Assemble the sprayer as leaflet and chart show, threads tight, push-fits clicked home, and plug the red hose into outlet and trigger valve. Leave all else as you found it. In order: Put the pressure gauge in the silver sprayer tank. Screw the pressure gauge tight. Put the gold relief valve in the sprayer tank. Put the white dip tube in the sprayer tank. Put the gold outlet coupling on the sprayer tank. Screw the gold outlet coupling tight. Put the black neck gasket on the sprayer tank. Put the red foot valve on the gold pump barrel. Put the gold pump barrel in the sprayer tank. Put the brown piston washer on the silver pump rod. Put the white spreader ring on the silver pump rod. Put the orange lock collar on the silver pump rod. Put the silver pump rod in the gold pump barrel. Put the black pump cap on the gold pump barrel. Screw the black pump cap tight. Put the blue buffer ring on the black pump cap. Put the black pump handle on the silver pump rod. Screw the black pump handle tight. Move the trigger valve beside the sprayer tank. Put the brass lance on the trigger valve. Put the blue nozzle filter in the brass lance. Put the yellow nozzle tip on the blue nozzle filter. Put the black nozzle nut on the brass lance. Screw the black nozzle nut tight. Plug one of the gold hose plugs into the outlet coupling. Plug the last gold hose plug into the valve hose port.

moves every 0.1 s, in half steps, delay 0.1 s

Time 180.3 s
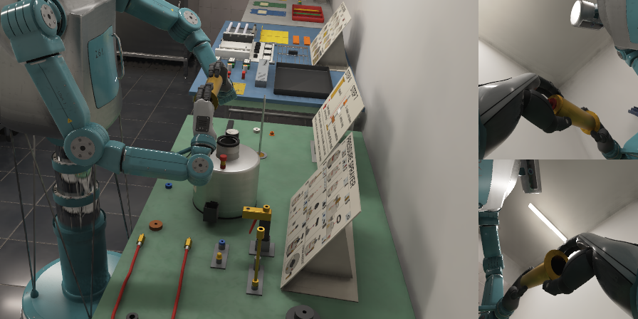C529 R486630566510497599499400497054t515511624i524579625m506580625e416644519 L488629599491500400500600500037t514480624i523429625m506428625e458609683

Ri500495500m500495500 Lt504470491
Ri500501500m500495500
Rm500495500
Rm500495500
Rt500503501i500499500m500499500
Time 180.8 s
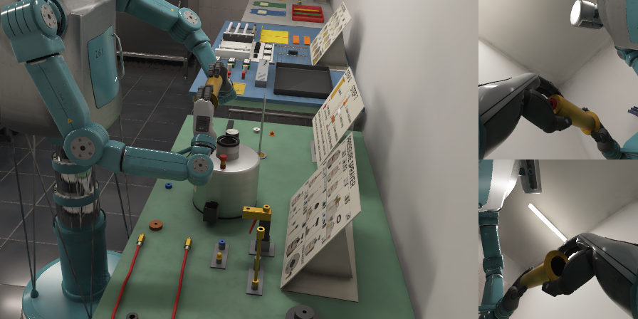C529 R486630566510497599499400497050t515509624i524576625m506573625e416644519 L488629599491500400500600500037t515480624i523429625m506428625e458609683

Rt501516499i499493499m500495498
Rt502529496i499487498m500489496
Rt503536491i499483496m500483493
Rt502532492
Ri498481496m499481493
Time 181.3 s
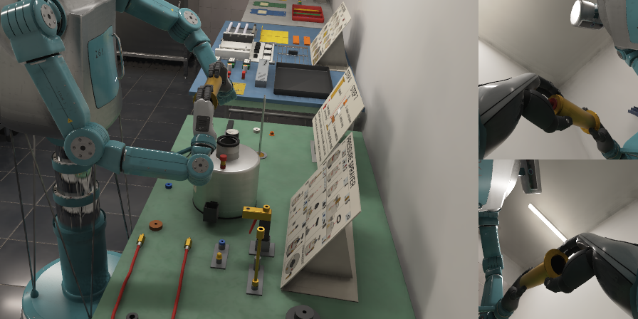C529 R486630566511496599499400497039t515519623i525574625m506571625e416644519 L488629598491500400499600500037t517481624i523429625m506429625e458609683

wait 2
Lt500477494i499511497m500509497
Lt500492499i500504499m500503499
Lt500501500i500499500m500499500
Li500498500m500498500
Lt500500499i500497500m500497500
Lt500500499i500497500m500497500
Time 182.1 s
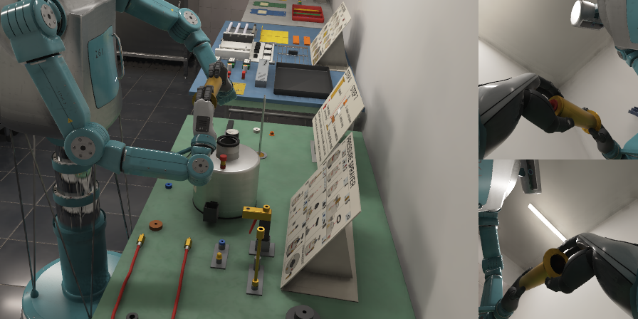C529 R486630566511496599499400496037t515519623i525574625m505569624e416644519 L488629599491500400499600500042t518485624i523428625m506428625e458609683

Lt499502500i500494500m500494500
Lt498506500i500489500m500489500
Rt504528493m500485495 Lt498512500i500485500m500485500
Lt497513499i500487500m500487500
R500498500 Lt497511499
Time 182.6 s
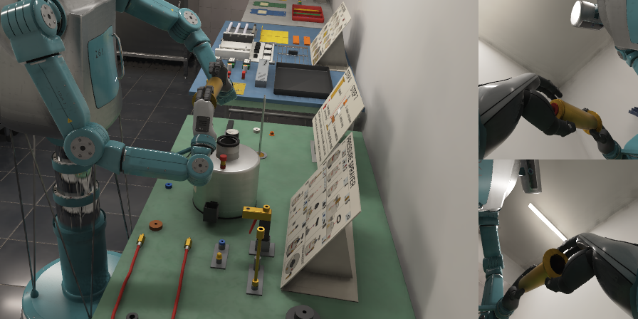C529 R486630566511497599499400497037t515518623i525573625m505568624e416644519 L488629599491500400500600500063t517494624i523416625m506416625e458609683

Rt502529493i497482496m501488495 Lt499502500m500496500
L500502506t500497501
L504502531t501496501i501499500
L506500561
Rt504530492i497483496m500494498 L507500575
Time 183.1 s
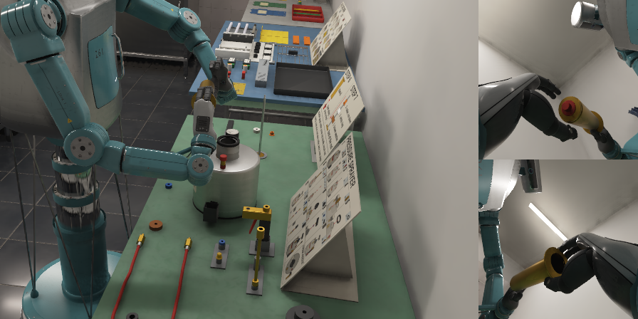C529 R486630566511498599499400498034t514518623i525572624m506563623e416643519 L489629601491500400500600500077t515500624i523408625m506408625e457609684

L505500571e491488527
Rt504519495i498483496m499492499 L504500542
Rt501511497i499492499m499490498
Rt498481507i502510504m500507504 L500502500
Rt498487507i502506504m501505505
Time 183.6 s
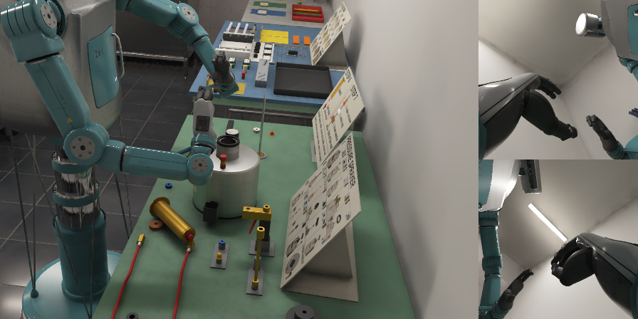C529 R486630566511497599499400497000t517546618i522555622m506551620e416643519 L490629615491500400500600500076t515499624i524408625m506408625e455607690

Rt498492506i502503503m501502504
Rm500498501
Rt500506500i500494500m500495500
Rt500507500i500494500m500495500
Ri499493500
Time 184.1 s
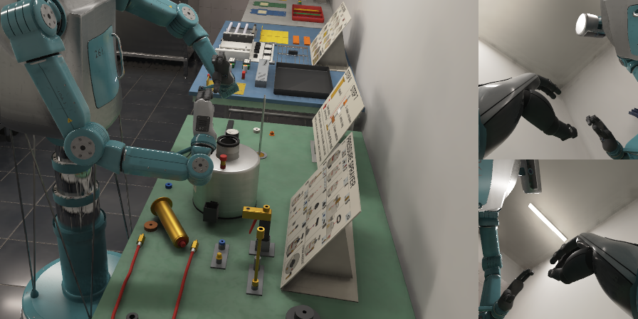C529 R486630566510497599499400497005t515536625i524559626m506554625e416643519 L490629615491500400500600500076t515499624i524408625m506408625e455607690

Rt500504500i499494500m500499500
Rt501515495i498491497m499493497
Rt503526488i497486494m498487493
Rt503526487i497487494
Rt502518492i497492496m498492495
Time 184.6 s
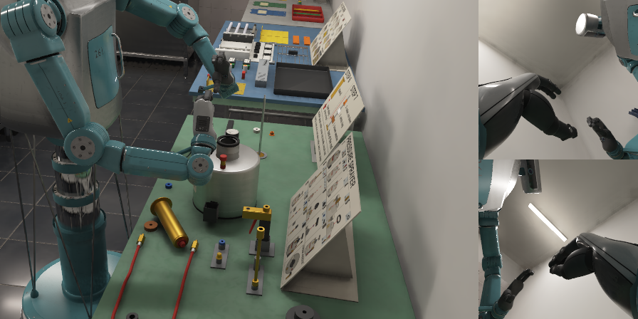C529 R486630566510497599499400497000t516544624i524550625m507549625e416643519 L490629615491500400500600500076t515499624i524408625m506408625e455607690

Rt500507497i498497499m497498499
Rt500503498i499498499m498499499
Rt500500499i500499499m500501500 L499498501t500499500i500502500m500502500
Ri500499499 L478486515510494501500t500493500i500508500m500507500
Ri500499500 L451472531521486504500t500488500i500513500m500512500
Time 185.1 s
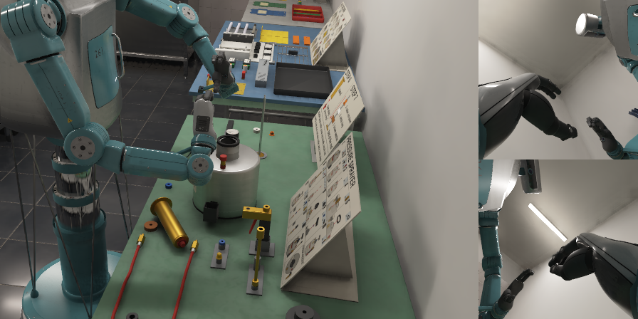C529 R486630566510497599499400497000t516544623i524551625m506550625e416643519 L490629615491500400500600500076t515499624i524408625m506408625e455607690

L425472548531480505500t500488500i500513500m500512500
L408482557538476506500t500489500i500511500m500511500
Ri499498499 L403488560543474507500t500492500i500505500m500505500
L400490560543476507500t500498500i500503500m500504500
L400490557543476507500t500497500
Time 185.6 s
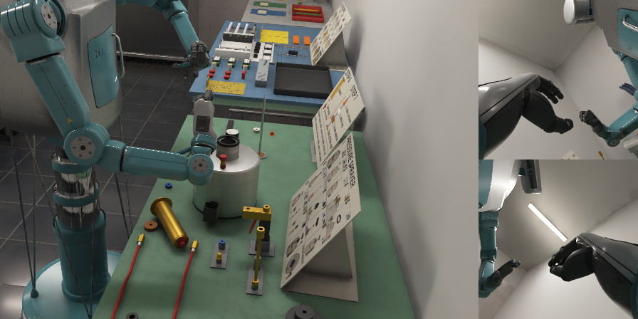C529 R486630566510497599499400497000t516543623i525552626m506550625e416643519 L471625627509529405491596528044t515484625i524425625m506424625e432589718

L403490557543476507500t500497500i499503500m500502500
Rm500499500 L418490561543474507500t500499500i500501500
L438490568543474510500t500499500e327442494
L476492581543472516500i500499500
L516494591545470523500
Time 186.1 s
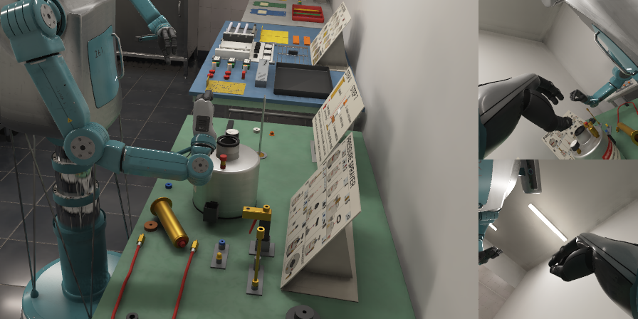C529 R485630566510497599499400497000t516543623i524552625m506550625e416643519 L449624644526564428474577559040t515481625i524427625m506426625e386573728

L548494583545470528500
L569494567543468533500
L568494545539470531500e555424491
L556492525533472526500e560426485
L549492518529474522500e569416474
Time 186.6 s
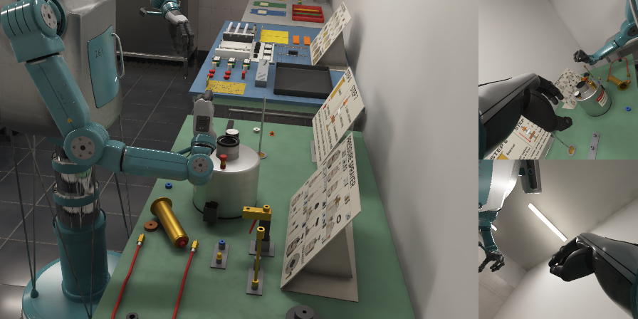C529 R486630566511497599499400497000t516543623i524552625m506550625e416643519 L460623665519592467440538571040t515481625i524426625m506426625e382552724

L541494514530474523500e581398455
Rt500503500i499498500 L534496507532474524500
L528496502530476523500
L516498498519486515500
Ri499497499
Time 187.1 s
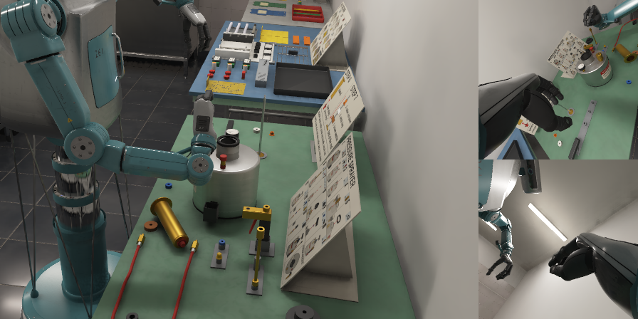C529 R486630566511497599499400497000t516543624i524552626m506550625e416643519 L470622670502600498420503560040t515481625i524426625m506426625e405525708

hold
hold
hold
hold
hold
